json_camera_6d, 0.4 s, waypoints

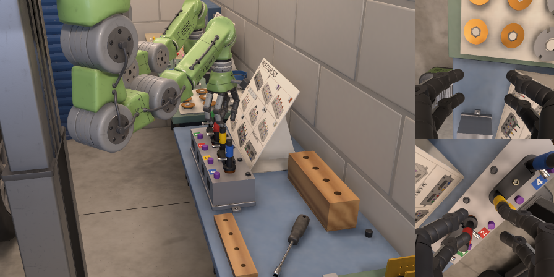R 43 -58 1330, 2 91 41, -57 35 -75, 42, tips 19 -29 147, 18 29 146, -18 29 146, -18 -29 146. L -43 -240 1734, 2 91 40, 96 -13 24, 55, tips 18 36 147, 18 -36 146, -18 -36 147, -18 37 146. Base. Camera 682, -2 -91 -41
{"right": {"position": [0.043, -0.058, 1.330], "rotation": [0.823, 0.213, -0.526, -0.567, 0.347, -0.747], "gripper": 0.042, "thumb": [0.019, -0.029, 0.147], "index": [0.018, 0.029, 0.146], "middle": [-0.018, 0.029, 0.146], "ring": [-0.018, -0.029, 0.146]}, "left": {"position": [-0.043, -0.240, 1.734], "rotation": [-0.267, -0.383, 0.884, 0.963, -0.129, 0.235], "gripper": 0.055, "thumb": [0.018, 0.036, 0.147], "index": [0.018, -0.036, 0.146], "middle": [-0.018, -0.036, 0.147], "ring": [-0.018, 0.037, 0.146]}, "base": [0.000, 0.000, 0.000]}

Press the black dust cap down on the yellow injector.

{"right": {"position": [0.043, -0.045, 1.335], "rotation": [0.816, 0.216, -0.536, -0.577, 0.342, -0.742], "gripper": 0.043, "thumb": [0.019, -0.028, 0.146], "index": [0.018, 0.029, 0.147], "middle": [-0.018, 0.028, 0.147], "ring": [-0.018, -0.029, 0.146]}, "left": {"position": [-0.042, -0.241, 1.734], "rotation": [-0.259, -0.389, 0.884, 0.966, -0.123, 0.229], "gripper": 0.055, "thumb": [0.018, 0.036, 0.146], "index": [0.018, -0.036, 0.146], "middle": [-0.018, -0.036, 0.147], "ring": [-0.018, 0.036, 0.147]}, "base": [-0.001, 0.001, 0.000]}
